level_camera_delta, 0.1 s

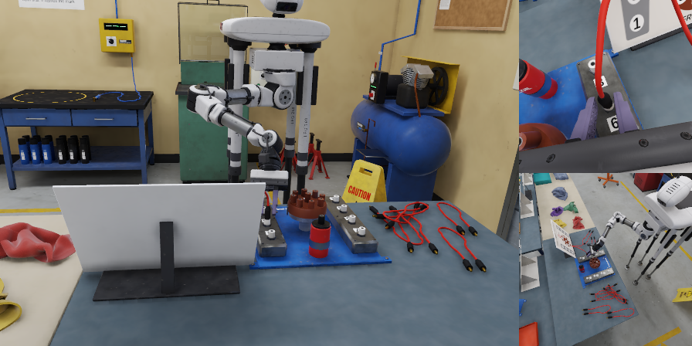R 44 509 1108, -2 74 -67, -100 0 3, 25. Base. Camera 605, 1 33 94, 100 -4 0

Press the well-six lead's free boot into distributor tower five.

R499500501500500500505 B500500500
